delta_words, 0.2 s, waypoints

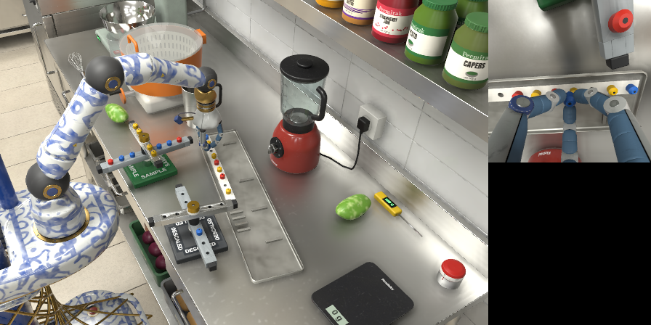R -100 1026 1278, 1 100 0, 29 0 96, 12, tips 0 -14 146, 12 8 147, -12 7 146. Base. Camera 1107, 1 65 76, 100 -2 0

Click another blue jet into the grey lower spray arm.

R left 11 up 13 near 67 tipaway 0 close 12t500510496i487491493m512494493 B500500500
